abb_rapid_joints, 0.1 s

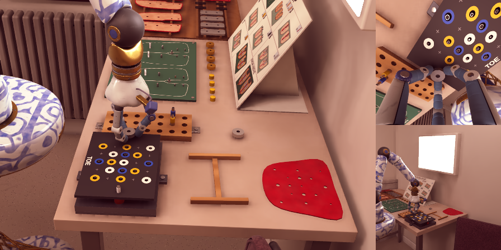R joints -42 23 -53 130 29 40 139, 397 -25 65, 0 1 -100, -99 -16 0, 24, tips 0 -20 147, 17 11 146, -18 10 147. Torso joints 532. Base. Camera 513 -882 702, 1 81 -58, 100 1 4
MoveAbsJ [-41.7,22.7,-52.6,129.7,29.1,40.2,139.1], vmax, fine, tool0;
g_MoveTo 24.5;
Set_thumb [0.0,-20.3,146.7];
Set_index [16.5,10.5,145.9];
Set_middle [-18.5,9.6,146.6];
Set_torso [532.5];
Set_base [0.0,0.0,0.0];

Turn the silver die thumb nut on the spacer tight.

MoveAbsJ [-38.4,20.8,-48.2,129.9,25.6,38.9,124.3], vmax, fine, tool0;
g_MoveTo 26.5;
Set_thumb [0.0,-21.5,146.6];
Set_index [17.2,9.8,145.6];
Set_middle [-18.4,10.6,146.4];
Set_base [-0.1,0.0,0.0];
